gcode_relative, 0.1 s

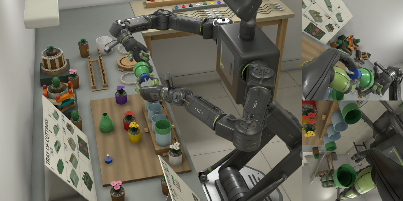R 463 -64 314, 1 100 0, -69 1 -72, 90, tips 15 -6 125, 24 99 126, 7 99 125, -10 41 63, -21 39 56. L 464 46 318, 1 -100 1, -93 -1 37, 24, tips 14 -27 124, 24 -64 124, 8 -66 125, -10 -43 56, -22 -42 51. Base. Camera 707 1525 1301, -14 -80 -59, -98 20 -4

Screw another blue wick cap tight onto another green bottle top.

T1 G91 G1 X-0.1 Y-0.2 Z0.5 A0.0 B-6.6 C0.0 S89.1
T1 M100 (ring) 0.1 0.1 1.4
T2 G91 G1 X0.6 Y0.2 Z-0.2 A0.1 B7.6 C0.1 S8.1
